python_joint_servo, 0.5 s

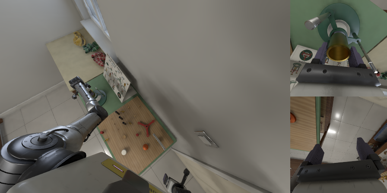R joints -58 15 -6 137 3 -78 15, 50 -250 203, 0 0 -100, 0 -100 0, 94. L joints 20 12 68 71 -15 -91 99, 303 642 160, -1 0 -100, 22 97 0, 59. Torso joints 616. Base. Head 27 68. Camera 211 26 959, 33 17 -93, 46 -89 0
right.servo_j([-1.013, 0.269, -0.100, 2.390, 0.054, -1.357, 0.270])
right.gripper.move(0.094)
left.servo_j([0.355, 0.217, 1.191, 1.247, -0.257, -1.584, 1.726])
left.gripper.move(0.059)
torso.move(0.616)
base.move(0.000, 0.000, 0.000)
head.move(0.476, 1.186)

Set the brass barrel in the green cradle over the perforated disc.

right.servo_j([-1.012, 0.268, -0.101, 2.390, 0.053, -1.357, 0.270])
left.servo_j([0.352, 0.222, 1.195, 1.206, -0.254, -1.546, 1.730])
left.gripper.move(0.047)
